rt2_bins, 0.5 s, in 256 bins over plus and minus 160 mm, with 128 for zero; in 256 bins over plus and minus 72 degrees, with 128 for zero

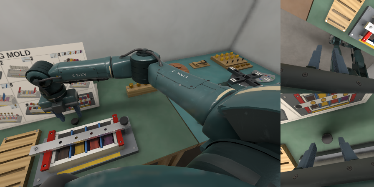R 502 38 56, 0 -1 -100, -24 -97 0, 54. L 325 311 238, -1 -1 -100, 1 -100 1, 27. Base. Camera 98 -44 470, 61 -39 -69, -53 -85 0

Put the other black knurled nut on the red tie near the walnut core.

0 128 128 100 127 128 128 130 128 128 128 128 128 128 193 128 128 128
